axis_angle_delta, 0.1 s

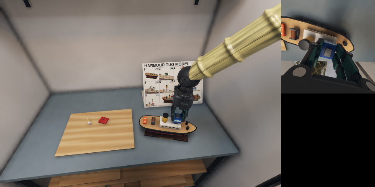R 536 -245 152, 0 0 -100, -27 -96 0, 37. Camera 134 -10 661, 76 -8 -65, -11 -99 0

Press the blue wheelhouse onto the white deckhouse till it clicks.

position: 0.0 0.0 0.0; gripper: 2.7
